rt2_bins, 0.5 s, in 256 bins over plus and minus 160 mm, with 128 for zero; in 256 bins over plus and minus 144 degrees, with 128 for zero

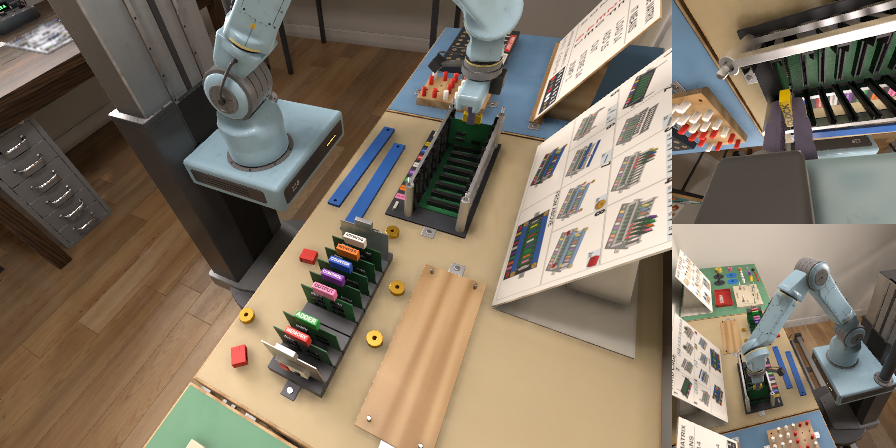R 527 143 101, 0 1 -100, -1 -100 -1, 8. Base. Camera 629 -546 567, -37 53 -76, 88 46 -11

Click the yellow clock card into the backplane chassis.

0 128 128 129 128 128 128 172 128 128 128
